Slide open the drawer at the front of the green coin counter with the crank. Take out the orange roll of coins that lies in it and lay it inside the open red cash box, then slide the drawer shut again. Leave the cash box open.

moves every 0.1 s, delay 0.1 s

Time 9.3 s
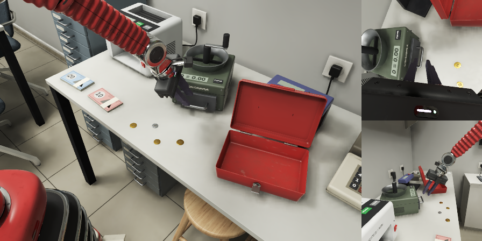C543 R506658447540586532474544414028

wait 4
R500498499
hold
R500498500
hold
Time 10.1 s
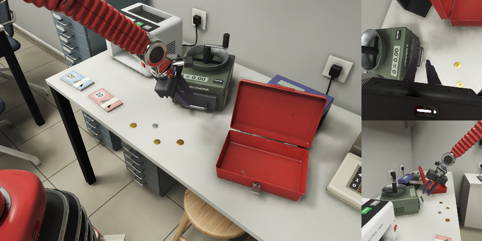C543 R506658448540586532474544414028

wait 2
R504509502
R507520506
R510528508
R511526509500499500500
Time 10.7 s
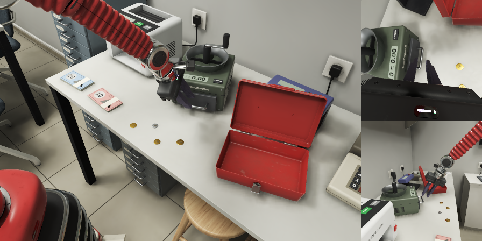C543 R508663449540586532474544414028

R510523508
R508518507
R505510504
hold
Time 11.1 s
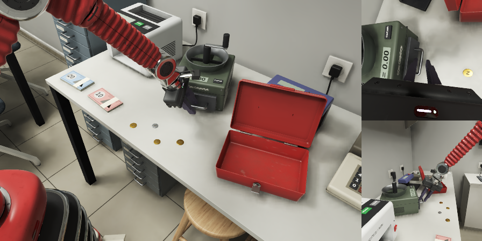C543 R512673452539586532475543414028

hold
hold
R499499500500500500472
hold
hold
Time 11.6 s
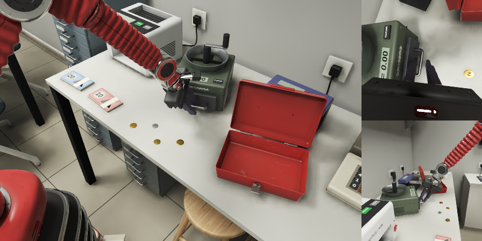C543 R512673452539586532475543414028

hold
hold
R500499499
hold
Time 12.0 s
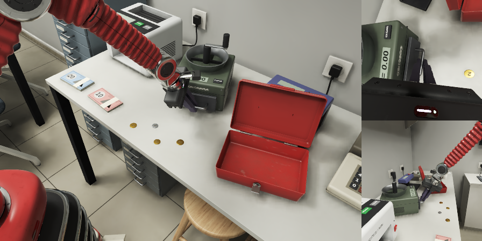C543 R512673453539586532475544414010

hold
R499499495
R497499488499501500500
R495498478498501500500
R492498468497501500500
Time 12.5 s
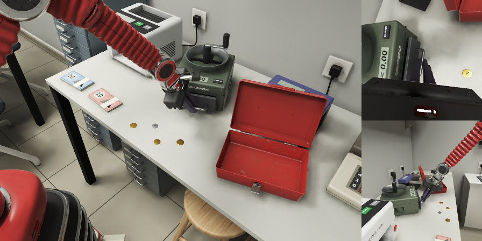C543 R511673451539586532475543413009

R489498459497501501500
R488498454496501501500
R488498452495501502500
R488498451494501502500
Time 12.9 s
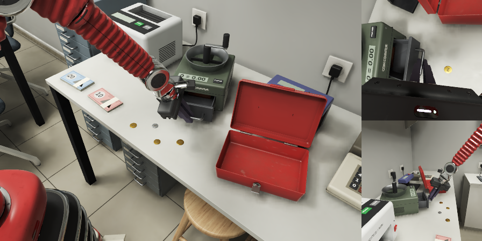C543 R507673436540587529475541412009

R488498452494501502500
R489498455495501502500
R491498461495501502500
R493498470
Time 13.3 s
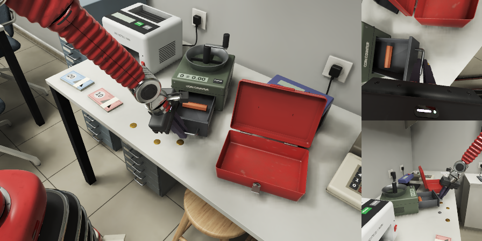C543 R502673418538589523474535410009

R497498481
R499498491
hold
R502498499499500501500
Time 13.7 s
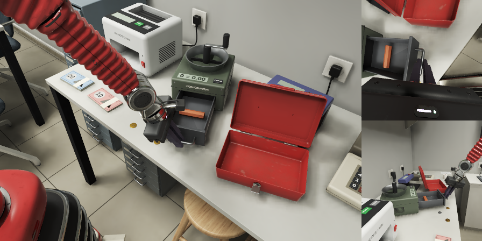C543 R499673410538590521474532409009

R502498499
hold
R502498500500501501500
hold
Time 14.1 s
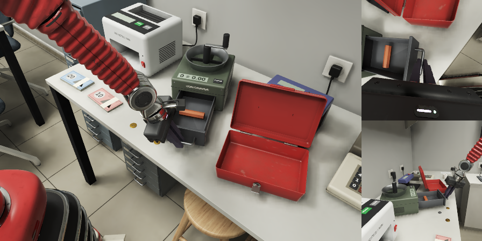C543 R499673409537591520474531409009

hold
R500499500500500500500
hold
hold
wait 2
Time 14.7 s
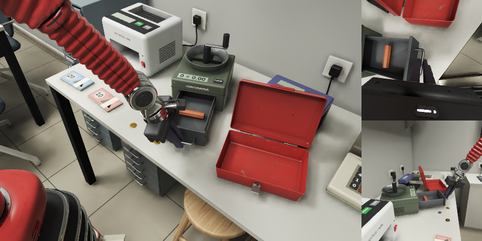C543 R499673409537591520474531409009

hold
hold
hold
R500499500500500500525
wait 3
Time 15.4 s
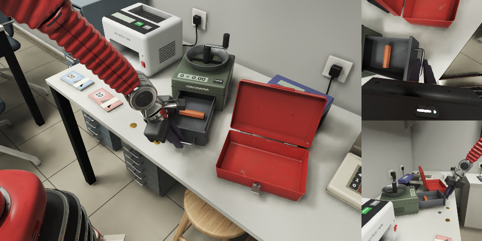C543 R499673410537591520474531409016

hold
hold
hold
R500491499500501500500
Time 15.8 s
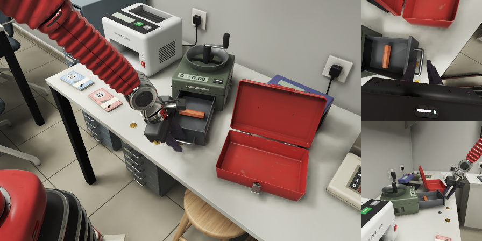C543 R499673409537591520474531408034

R499478498
R497464500
R496456502
R501461515500499503500
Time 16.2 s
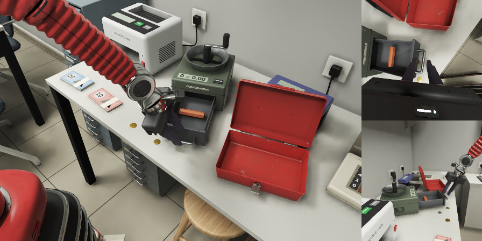C543 R498663409537591520473531409034

R508476532499498508500
R513493545498497512500
R515502550497497515500
R515507549498497515500
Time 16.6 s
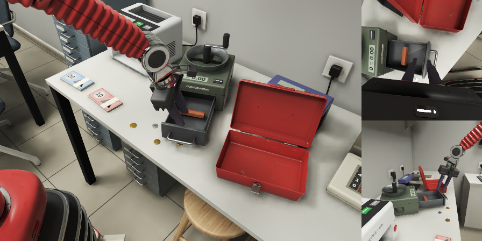C543 R502655422526595519472526407034

R514509547498497515500
R512509538499497511500
R509507530500498508500
R506504518500499504500
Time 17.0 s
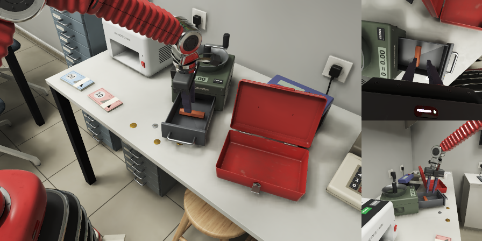C543 R507659440507598516472518406034

hold
hold
R500499499
hold
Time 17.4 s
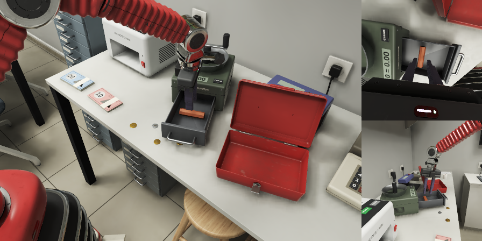C543 R508660443505599516472517405034

R500501500501500500506
R500510501
R501519503
R501526504
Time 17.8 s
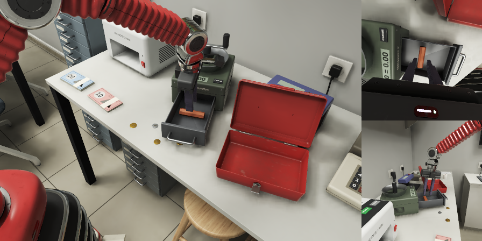C543 R508662443505598517472517406034

R501525504
R500524503
R500518502
R500510501
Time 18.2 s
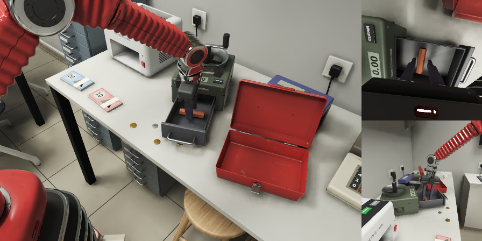C543 R509673445504598517472517406040

hold
hold
R500499500500500500460
hold
hold
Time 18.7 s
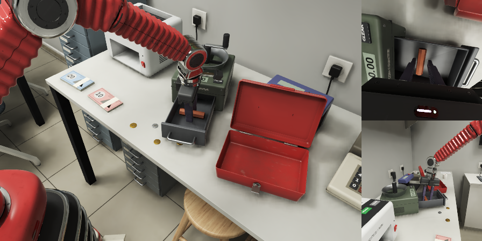C543 R509674445505598517472517406040

hold
hold
hold
hold
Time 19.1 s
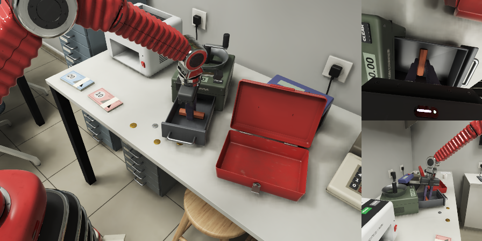C543 R509674445505598517472517406024

R500491499
R500478497
R500461495
R501448493
